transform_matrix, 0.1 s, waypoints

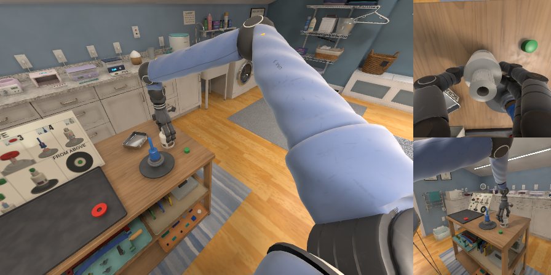R 870 -125 853, -1 0 -100, -97 -24 1, 66, tips 0 -45 176, 15 43 178, -15 44 178. Camera 135 -40 1430, 69 -32 -65, -42 -91 0
matrix: 0.241 -0.970 -0.012 0.870 -0.971 -0.241 -0.003 -0.125 0.000 0.012 -1.000 0.853; gripper: 0.066; thumb: 0.000 -0.045 0.176; index: 0.015 0.043 0.178; middle: -0.015 0.044 0.178

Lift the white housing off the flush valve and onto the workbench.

matrix: 0.243 -0.970 -0.010 0.870 -0.970 -0.243 -0.002 -0.125 0.000 0.010 -1.000 0.853; gripper: 0.069; thumb: 0.000 -0.047 0.176; index: 0.015 0.045 0.178; middle: -0.015 0.046 0.178
